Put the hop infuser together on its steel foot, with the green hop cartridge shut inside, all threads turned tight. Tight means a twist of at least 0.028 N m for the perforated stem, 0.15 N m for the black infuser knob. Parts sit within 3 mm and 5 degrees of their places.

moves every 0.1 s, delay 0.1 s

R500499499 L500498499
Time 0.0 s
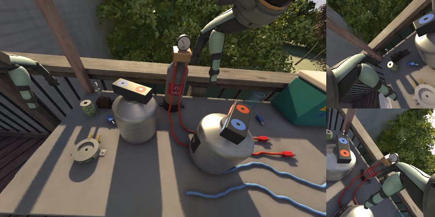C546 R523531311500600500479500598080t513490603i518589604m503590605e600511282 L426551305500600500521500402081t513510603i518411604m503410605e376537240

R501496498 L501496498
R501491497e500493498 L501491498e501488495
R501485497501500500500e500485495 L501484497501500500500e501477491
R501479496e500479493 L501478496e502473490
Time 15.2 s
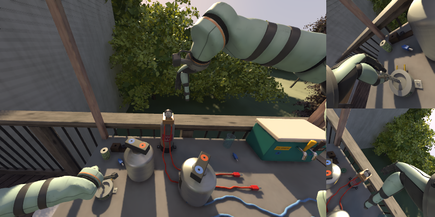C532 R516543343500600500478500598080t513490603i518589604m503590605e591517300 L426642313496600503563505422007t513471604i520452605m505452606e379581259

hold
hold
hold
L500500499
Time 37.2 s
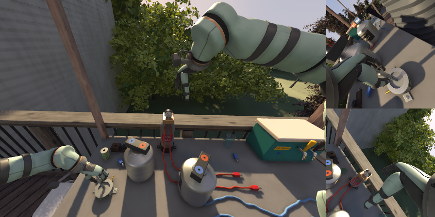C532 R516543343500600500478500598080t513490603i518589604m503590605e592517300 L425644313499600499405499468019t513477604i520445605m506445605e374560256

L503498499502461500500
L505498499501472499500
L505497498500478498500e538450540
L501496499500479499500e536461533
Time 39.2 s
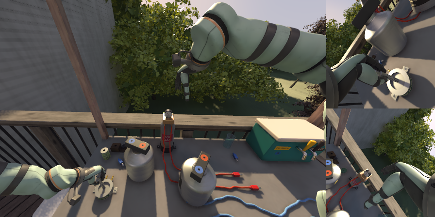C532 R516543343500600500478500598080t513490603i518589604m503590605e592517301 L426644314500600501439501420006t513471604i520453604m505453604e380542264

L500498500499555500500t501486495
L500498500499555500500
L501498499500555500500
L501498499500554500500
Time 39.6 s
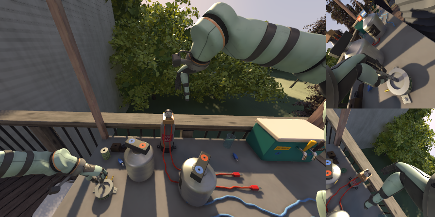C532 R516543343500600500478500598080t513490603i518589604m503590605e591517300 L426644313500600500400500491005t513471603i520453605m505453604e382548267

L501498499500554500500m500505498
L501498499500555500500
L501498499500555501500
L501498499500554501500
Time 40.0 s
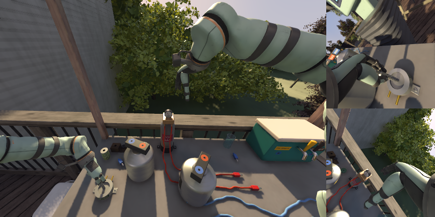C532 R516543343500600500478500598080t513490603i518589604m503590605e591517300 L426644313500600500426500567005t513471603i520453605m505453604e393552279

L501498498500554501500
L501498498500555501500
L500498498500555501500
L500498498500555501500t497486496i498508498m500502499
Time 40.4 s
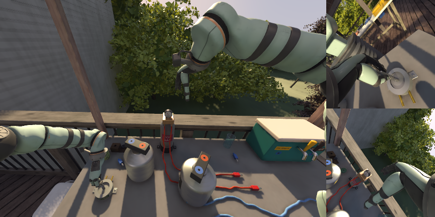C532 R516544343500600500478500598080t513490603i518589604m503590605e591517300 L426644313501600500498500600004t517470603i520452605m505456603e407550288

L499498498500555501500e523491509
L499498498500554501500t493488496i498510497
L498498498500554501500
L498498498500549500500t489490495i498511495m501498500e512486502
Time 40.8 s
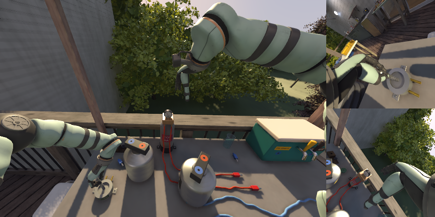C532 R516544343500600500478500598080t513490603i518589604m503590605e591517300 L425645313500600500572500570000t521467603i520451606m504459602e416545291

L499498499500529500500
L498498499500510500500t486492496i498511495m501495502
hold
hold
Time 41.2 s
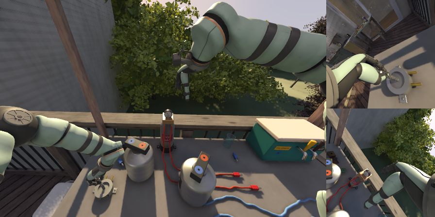C532 R516543343500600500478500598080t513490603i518589604m503590605e591517300 L426645313500600500587500549000t522466602i520451605m505461601e417542291

Lm501493504
hold
hold
Lt491494498i498508497m500495502
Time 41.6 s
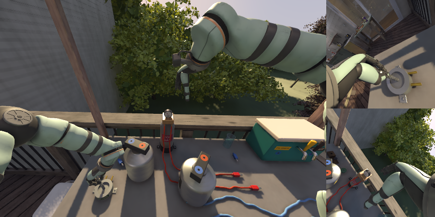C532 R516544343500600500478500598080t513490603i518589604m503590605e591517300 L425644313500600500587500549000t522466602i521452605m505461601e417542291

Lt497498500i499502500m500499501
Lt500501500i500499500m500499500
Lt499502500i500499500m500498500
Lt499502500i500498499m500497500
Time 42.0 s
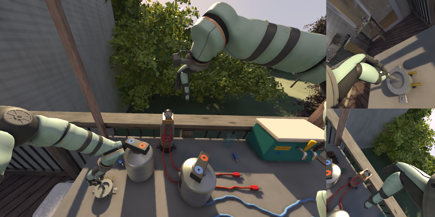C532 R516544343500600500478500598080t513490603i518589604m503590605e591517300 L425644313500600500587500549000t523467603i521450606m504461601e417542291

Lt498503500i500498500m500495501
Lt496507501i500496500m501489502
Lt492509501m501484503
Lt492508502m501482504
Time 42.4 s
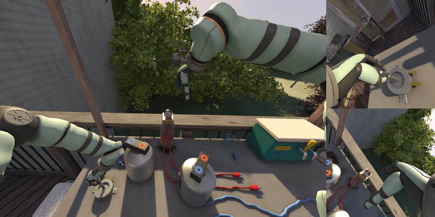C532 R516544343500600500478500598080t513490603i518589604m503590605e591517300 L425644313500600500588500548008t521471603i521447605m505456601e417542291

Lt494503501m501486503
Li499499500m500497502
L500498499500499500500m500503501
L501498499500494500500t499500500m500504500
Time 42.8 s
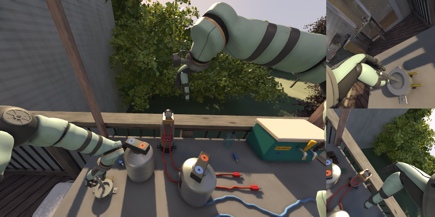C532 R516544343500600500478500598080t513490603i518589604m503590605e591517300 L425644313500600500587500549021t514476604i520445605m505442605e417542291

L500498499500476500500
L500499498500459500500
L500499499500452500500
L499499499500451500500
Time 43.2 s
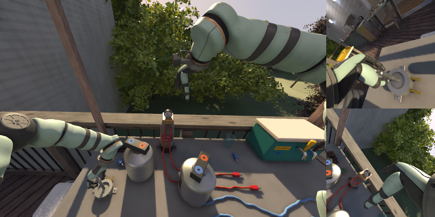C532 R516544343500600500478500598080t513490603i518589604m503590605e591517300 L425644313500600500551500586019t513476604i520445605m505445605e413548290

L499499499500451500500
L500499499500451500500
L500499499500451500500
L499499499501455499500t500498500i500503500m500503500
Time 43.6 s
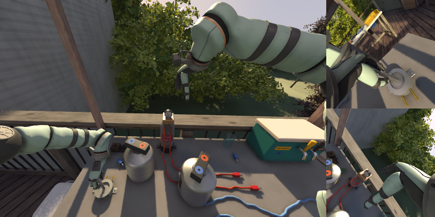C532 R516543343500600500478500598080t513490603i518589604m503590605e591517300 L426644313499600499478501598019t513476604i520445605m506445605e402554286

L499499499501470499500t500496500i500505500m500505500
L500499498500485500500m500505500
Lt499496500i500505500m500505500
L501499499500504500500t499497500i500504500m500504500
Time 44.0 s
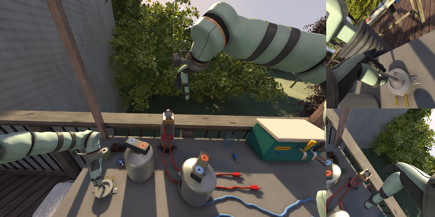C532 R516543343500600500478500598080t513490603i518589604m503590605e592517300 L426644313500600500450500587011t513473604i520450605m506450605e397555282

L501498499500519500500t500501500i500501500m500501500
L500498499500532500500t500496499i500502499m500502499
L500499499500538500500t501489496i499504498m499504497
L501499498500535500500t501484494i499507497m499506496
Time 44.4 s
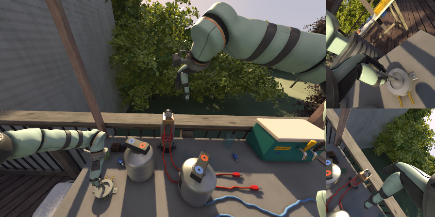C532 R516544343500600500478500598080t513490603i518589604m503590605e591517300 L425644313500600499489500599007t514471604i520452605m505452605e404554286

L501498498500523500500t500491497i499504499m500503499
L500498498500510500500t499491497i499505498
Lt498489496i499506498m500503499
Lt497488495
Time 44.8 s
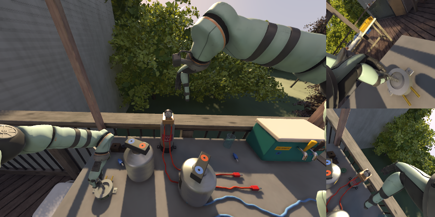C532 R516544343500600500478500598080t513490603i518589604m503590605e591517300 L426644313500600499510501599006t515471604i520452605m505454604e407552288

Lt497486495i499508497m500505498
hold
hold
hold
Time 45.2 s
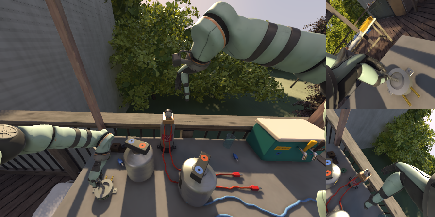C532 R516543343500600500478500598080t513490603i518589604m503590605e591517300 L426644313500600499510501600005t515471604i520452605m505454604e407552288

hold
L500498498501517500500
L500498498501534500500
L500498499500539500500t496488496i498505498m500502499
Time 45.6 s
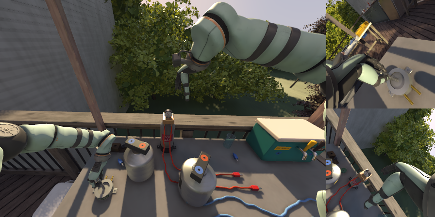C532 R516544343500600500478500598080t513490603i518589604m503590605e591517300 L426644313500600500534500594004t516470604i521452605m505455604e410550289

L499498499500536500500t493491497m500500499e519486506
L499498499500524500500t492490497i498507498
L499498498500511501500t491489496i499509497m500501500
L498498498500504500500t491488495m500501500
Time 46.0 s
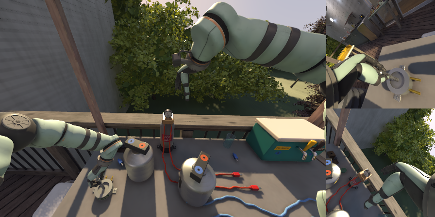C532 R516543343500600500478500598080t513490603i518589604m503590605e591517300 L425644313500600500566500575004t518469604i520451605m505456604e415546291

Li498510496
L499498499t490487495
hold
hold
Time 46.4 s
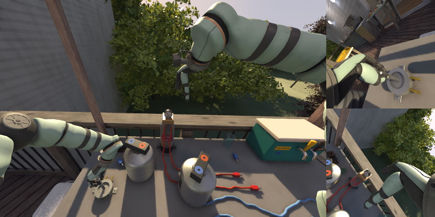C532 R516543343500600500478500598080t513490603i518589604m503590605e591517300 L426644313500600500567500574003t517469604i520451605m504456604e415545291

hold
L499498498
hold
hold
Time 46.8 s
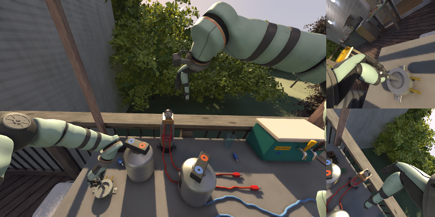C532 R516544343500600500478500598080t513490603i518589604m503590605e591517300 L426644313500600500567500574003t517469604i520451605m504456604e415545291

hold
R503501499500501500500 Lt495494498i500505499
R507505501500502500500 Lt500499500i500501500
R514512505500503500500 Lt500501500i500499500m500499500
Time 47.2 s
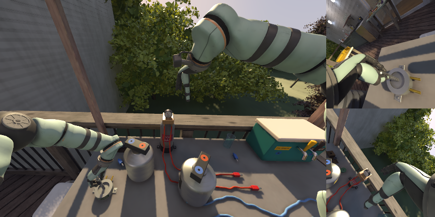C532 R517545343500600500479500598080t513490603i518589604m503590605e592518299 L426644313500600500567500574004t519470604i520451606m504456604e415545291

R522518508500504500500 L499497499500496501500t499501500i499498500m500498500
R529524511500506500500 L499498499500479500500t498502499i499498499m500496500
R534529513500507500500 L500498499500462500500t498502500i500497500m500496500
R536531514500508499500 L500498499500454500500t496509500i500492500m500488501
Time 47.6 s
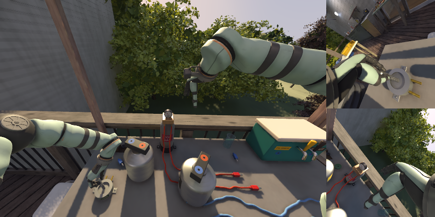C532 R530556349499600500488500599080t513490603i518589604m503590605e601524297 L425644313500600500542500591010t518472604i519448605m504453604e412548290

R536530514500508499500 L499499499500452500500t496508500i501494500m500488501
R536530514501508500500 L499499499501451500500t496505500m501492501
R536531514500508500500 L499499499501452500500
R537531514500508499500 L499499499500452499500i500499500
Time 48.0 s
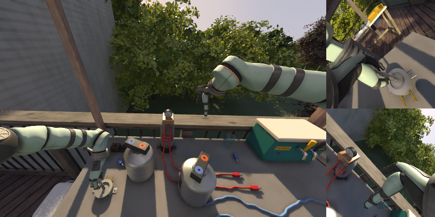C532 R546570356500600500500500600080t513490603i518589604m503590605e609531291 L426644313499600500470500596025t514479604i520442605m505442605e401554285

R537531514500508499500 L500499499500452499500
R536530514501508500500 L500499499500452499500
R536530514501508500500 L499499499501452499500
R537531514500508500500 L499499498501452500500
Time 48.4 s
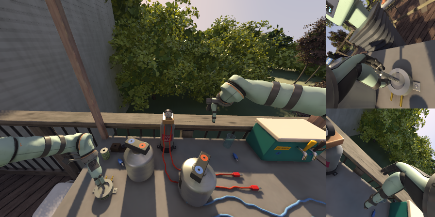C532 R562584363500600500512500599080t513490603i518589604m503590605e614536288 L425644313500600500414500551025t513479604i520442605m505442605e387556274

R537531514500508500500 L499498498500455500500t500503500i500497500m500497500
R537530514501508500500 L500493499500470499500t500509500i500491500m500491500
R537531514501508499500 L501489499501486499500t500514500i500487500m500486500
R537532515500507499500e499508505 L501480499501491500500t500516500i500485500m500484500
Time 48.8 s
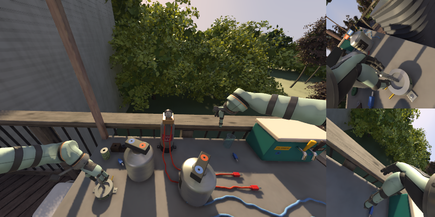C532 R577597369500600500522500597080t513490603i518589604m503590605e616540287 L425642313500600499400500508036t513485604i520436605m505436605e380554267

R537531515500507500500 L500472499500489500500i500489500
R537530515501508500500 L500469499500488499500e495476489
R536530514501508500500 L500471499500487499500e496478488
R536530514501508499500 L498477502500485500500
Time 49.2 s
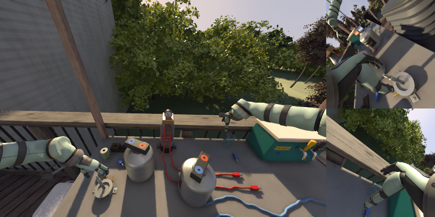C532 R595614377499600499535501594080t513490603i518589604m503590605e616546290 L425630313500600500401500488063t513498604i520423605m505423605e377543260

R536530515501508499500 L496484507500484500500
R535531515501508500500 L494492514500484500500
R534530515501508500500 L492497521500484500500
R530525513501507499500 L489503528500483500500
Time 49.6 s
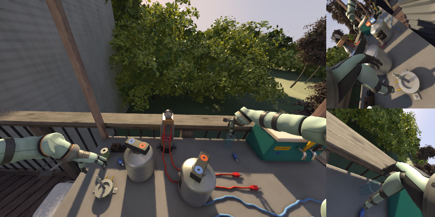C532 R611628384499600500546501589080t513490603i518589604m503590605e613555295 L423626320500600499407500464063t513498604i520423605m505423605e377541259

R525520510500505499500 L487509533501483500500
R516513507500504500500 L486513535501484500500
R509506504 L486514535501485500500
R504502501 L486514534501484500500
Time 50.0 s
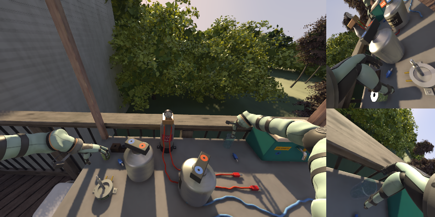C532 R620635387499600499551501586080t513490603i518589604m503590605e609561299 L417631335501600499418500443063t513498604i520423605m505423605e381546266

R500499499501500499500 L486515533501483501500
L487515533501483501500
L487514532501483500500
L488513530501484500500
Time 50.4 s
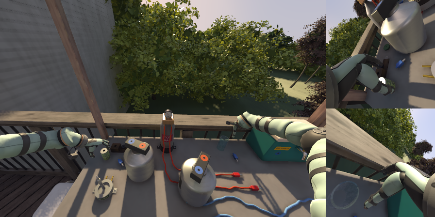C532 R620635387500600500551500586080t513490603i518589604m503590605e609561299 L411638350501600499436500424063t513498604i520423605m505423605e387553274

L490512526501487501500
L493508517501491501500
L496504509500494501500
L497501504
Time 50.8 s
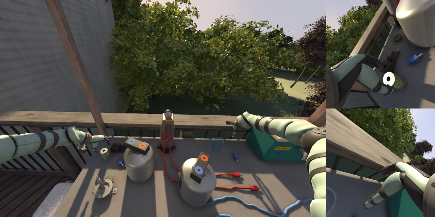C532 R620636387500600500551500586080t513490603i518589604m503590605e609561298 L408642358500600499448500415063t513498604i520423605m505423605e392558278

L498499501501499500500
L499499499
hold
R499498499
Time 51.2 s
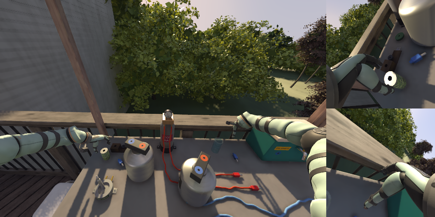C532 R620635387500600500551500586080t513490603i518589604m503590605e609561299 L408643359500600500449500414063t513498604i520423605m505423605e392559279

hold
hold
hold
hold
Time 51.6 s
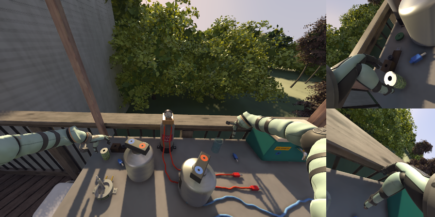C532 R620636388500600500551500586080t513490603i518589604m503590605e609561299 L408643359500600500449500414063t513498604i520423605m505423605e392559279

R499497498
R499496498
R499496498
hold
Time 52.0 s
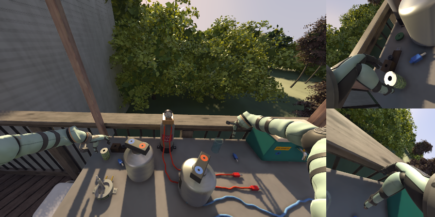C532 R620635387500600500551500586080t513490603i518589604m503590605e609561299 L408643359500600500449500414063t513498604i520423605m505423605e392559279

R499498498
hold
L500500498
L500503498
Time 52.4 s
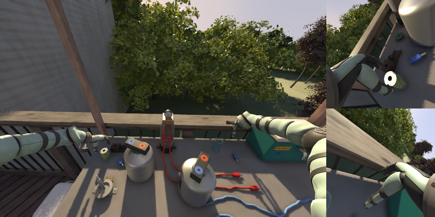C532 R620635387500600500551500586080t513490603i518589604m503590605e610561298 L408643359500600500449500414063t513498604i520423605m505423605e392559279

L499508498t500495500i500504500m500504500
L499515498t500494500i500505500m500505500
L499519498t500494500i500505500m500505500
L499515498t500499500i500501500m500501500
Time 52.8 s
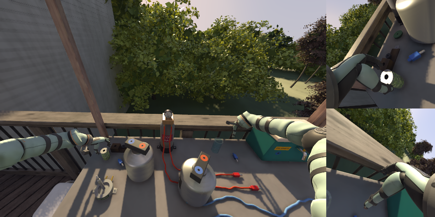C532 R620635387500600500551500586080t513490603i518589604m503590605e610561298 L408649359500600500449500414054t513493604i520427605m505427605e393565279

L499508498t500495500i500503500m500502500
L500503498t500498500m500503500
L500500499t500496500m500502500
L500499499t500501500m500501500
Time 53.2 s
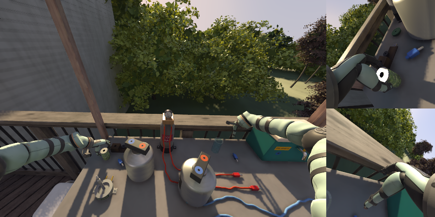C532 R620635387500600500551500586080t513490603i518589604m503590605e610561298 L407652359500600500448500414048t513490604i520430605m505430605e394567279

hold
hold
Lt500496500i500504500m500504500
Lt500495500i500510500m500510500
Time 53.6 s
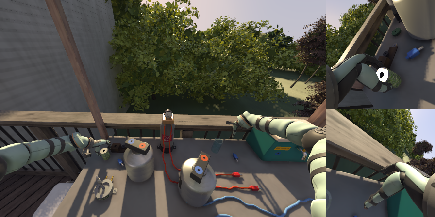C532 R620635387500600500551500586080t513490603i518589604m503590605e610561298 L408652359500600500448500414047t513491604i520431605m505431605e394567279

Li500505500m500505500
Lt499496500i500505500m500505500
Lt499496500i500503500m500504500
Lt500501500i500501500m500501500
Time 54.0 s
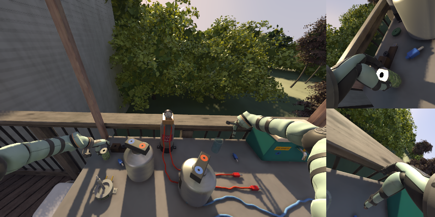C532 R620635387500600500551500586080t513490603i518589604m503590605e610561298 L408652359500600500449500414037t513486605i520438605m505437606e394567279

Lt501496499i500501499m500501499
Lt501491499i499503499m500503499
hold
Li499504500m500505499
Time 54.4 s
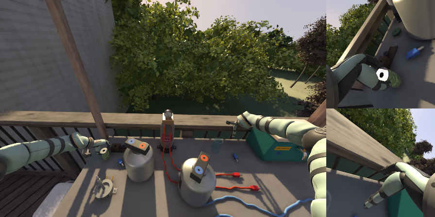C532 R620635387500600500551500586080t513490603i518589604m503590605e610561298 L408652359500600500449500414035t513485604i520438605m505437605e394567279

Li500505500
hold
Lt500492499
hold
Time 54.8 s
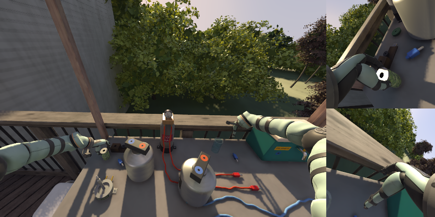C532 R620635387500600500551500586080t513490603i518589604m503590605e610561298 L408652359500600500449500414035t513485605i520439605m505438605e394567279

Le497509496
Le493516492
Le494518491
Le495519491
